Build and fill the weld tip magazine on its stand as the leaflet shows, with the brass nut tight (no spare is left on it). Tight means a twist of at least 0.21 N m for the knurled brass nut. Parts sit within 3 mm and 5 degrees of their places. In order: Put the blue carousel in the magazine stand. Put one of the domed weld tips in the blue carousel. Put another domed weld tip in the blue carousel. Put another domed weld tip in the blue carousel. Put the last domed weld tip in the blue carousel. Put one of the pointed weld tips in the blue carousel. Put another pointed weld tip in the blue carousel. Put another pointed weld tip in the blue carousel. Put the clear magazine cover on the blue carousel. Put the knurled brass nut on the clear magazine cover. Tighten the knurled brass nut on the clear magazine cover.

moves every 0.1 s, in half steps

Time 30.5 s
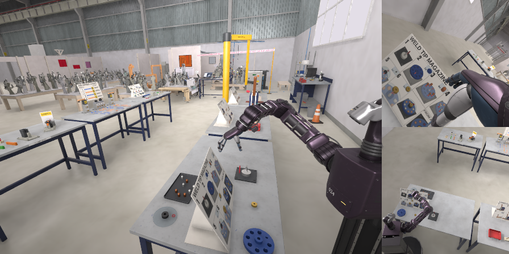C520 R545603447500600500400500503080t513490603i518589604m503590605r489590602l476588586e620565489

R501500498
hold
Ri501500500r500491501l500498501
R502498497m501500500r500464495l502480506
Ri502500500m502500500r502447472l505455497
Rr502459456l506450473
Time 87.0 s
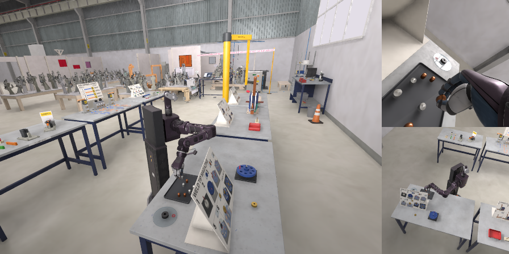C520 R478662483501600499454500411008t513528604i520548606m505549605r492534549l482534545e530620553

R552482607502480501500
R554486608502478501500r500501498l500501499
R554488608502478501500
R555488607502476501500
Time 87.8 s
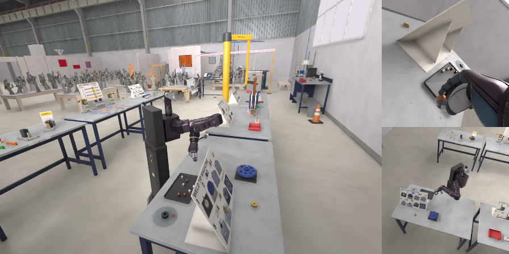C520 R502657520501600499483500402008t513528604i520548606m505549605r492535547l482535543e548611593

R611492523502474501500
R617494504500474500500
R616494494501474498500
R616494490501474498500
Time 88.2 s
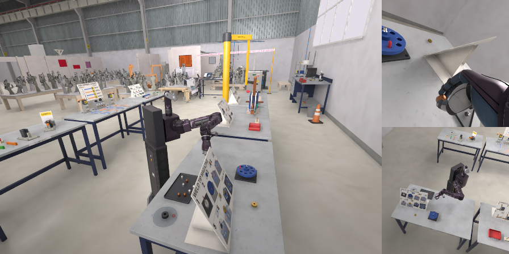C520 R528656522500600500503500400008t513528604i520548606m505549605r492535547l482535543e549612607

R617492488501474498500
R614492489498474499500
R617492488498474499500
R617494488499476497500
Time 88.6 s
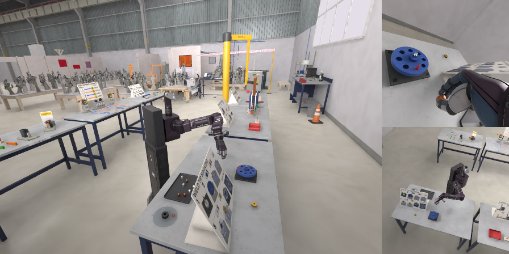C520 R552654520499600500521500402008t513528604i520548606m505549605r492535547l482535543e549614609

R615494487501478498500
R615494487499480497500
R615496487499480497500
R610506488499482497500
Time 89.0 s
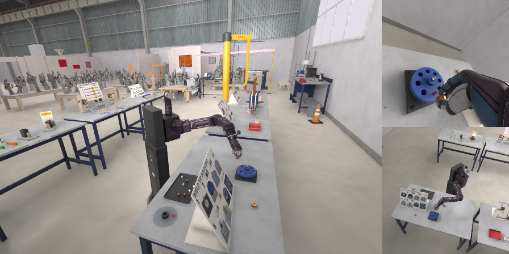C520 R576654518500600500534500406008t513528604i520548606m505549605r492535547l482535543e550616604

R603522489498484499500
R581538491499488497500
R545550493499492497500
R514544496
